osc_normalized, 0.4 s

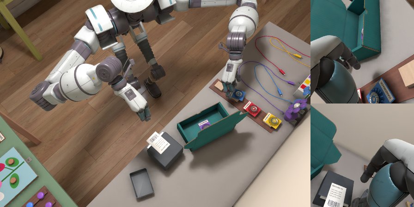R 723 -227 1190, 18 4 -98, 97 18 18, 22, tips 21 29 153, 22 87 155, 9 54 94. L 729 287 987, 39 25 -89, -53 85 1, 66, tips 22 1 153, 21 -116 155, 8 -54 92. Base. Camera 1204 -339 2274, -41 15 -90, 46 89 -6

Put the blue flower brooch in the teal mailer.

[0.000, 0.000, 0.000, 0.000, 0.000, 0.000, 0.64, 0.000, 0.000, 0.000, 0.000, 0.000, 0.000, 0.000, 0.000, 0.000, 0.018, 0.032, -0.083, 0.011, -0.049, 0.120, -0.11, 0.000, 0.000, 0.000, 0.000, 0.000, 0.000, 0.000, 0.000, 0.000, 0.000, 0.000, 0.000]
